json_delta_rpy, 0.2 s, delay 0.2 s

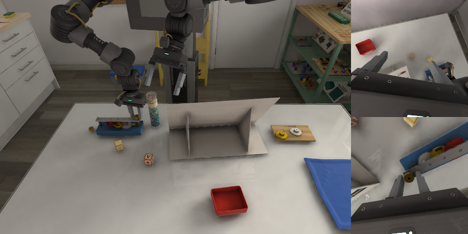R 417 -72 93, 0 0 -100, -4 -100 0, 34. L 530 116 349, 56 -18 -81, -30 -95 0, 110. Base. Camera 1126 356 758, -72 -24 -65, -27 96 -5

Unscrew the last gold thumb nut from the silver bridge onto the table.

{"right": {"position": {"x": -0.3, "y": -0.8, "z": 0.2}, "rotation": {"roll": 0.0, "pitch": 0.0, "yaw": -20.0}}}
